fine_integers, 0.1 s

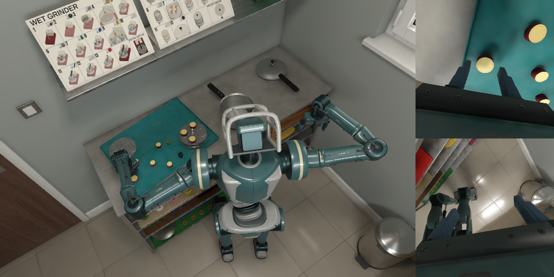R 275 -367 194, 0 0 -100, 0 -100 0, 110. L 178 601 49, 0 0 -100, 67 -74 0, 54. Base. Camera -614 140 1498, 57 2 -82, -7 -100 -7
27535,-36725,19406,-31416,9,-9,11000,17775,60102,4884,29313,11236,-51,5417,0,0,0

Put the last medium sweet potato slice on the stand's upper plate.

27537,-36722,19401,-31414,9,-7,11000,17802,60049,3973,29314,11233,-58,5417,-30,2,1
